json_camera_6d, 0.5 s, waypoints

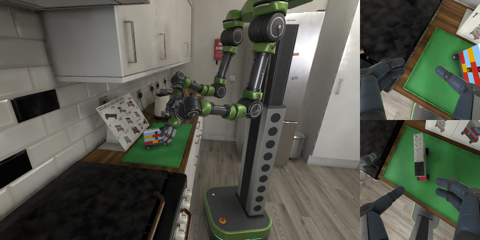R -59 -41 1079, -33 94 4, -40 -18 90, 59, tips 0 -38 137, 12 37 139, -12 38 139. L -89 95 882, -57 81 16, -23 -35 91, 60, tips 0 39 137, 12 -38 138, -12 -38 138. Base. Camera 1460, 0 -94 -35
{"right": {"position": [-0.059, -0.041, 1.079], "rotation": [-0.858, -0.278, -0.431, -0.396, -0.175, 0.901], "gripper": 0.059, "thumb": [0.000, -0.038, 0.137], "index": [0.012, 0.037, 0.139], "middle": [-0.012, 0.038, 0.139]}, "left": {"position": [-0.089, 0.095, 0.882], "rotation": [-0.790, -0.482, -0.380, -0.228, -0.345, 0.911], "gripper": 0.060, "thumb": [0.000, 0.039, 0.137], "index": [0.012, -0.038, 0.138], "middle": [-0.012, -0.038, 0.138]}, "base": [0.000, 0.000, 0.000]}

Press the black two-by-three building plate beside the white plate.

{"right": {"position": [-0.056, -0.047, 1.079], "rotation": [-0.847, -0.315, -0.429, -0.395, -0.170, 0.903], "gripper": 0.059, "thumb": [0.000, -0.039, 0.138], "index": [0.012, 0.037, 0.138], "middle": [-0.012, 0.038, 0.139]}, "left": {"position": [-0.090, 0.096, 0.882], "rotation": [-0.790, -0.481, -0.380, -0.228, -0.345, 0.910], "gripper": 0.060, "thumb": [0.000, 0.039, 0.137], "index": [0.012, -0.037, 0.138], "middle": [-0.012, -0.038, 0.138]}, "base": [0.000, 0.000, 0.000]}
